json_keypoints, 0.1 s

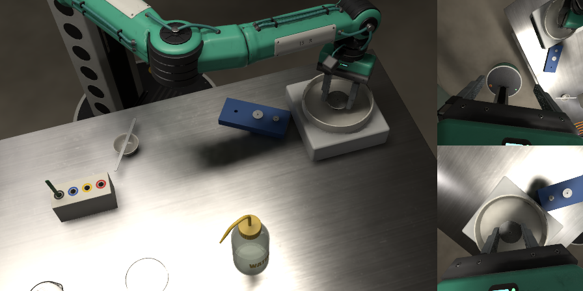R 719 -195 91, 0 -26 -97, -100 1 0, 47. L 501 -9 317, 0 0 -100, 0 -100 0, 110. Camera 863 -990 1097, -28 48 -83, 91 42 -6
{"right": {"points": [718.8, -164.1, 206.9, 752.7, -195.0, 91.0, 685.3, -194.6, 90.8]}, "left": {"points": [501.1, -8.7, 436.7, 500.9, -73.6, 316.7, 501.0, 56.4, 316.8]}}

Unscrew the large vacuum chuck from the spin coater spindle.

{"right": {"points": [703.3, -168.3, 206.7, 745.0, -180.3, 91.0, 694.2, -209.2, 90.5]}, "left": {"points": [500.8, -9.2, 437.0, 500.7, -74.0, 316.9, 500.9, 56.0, 317.1]}}
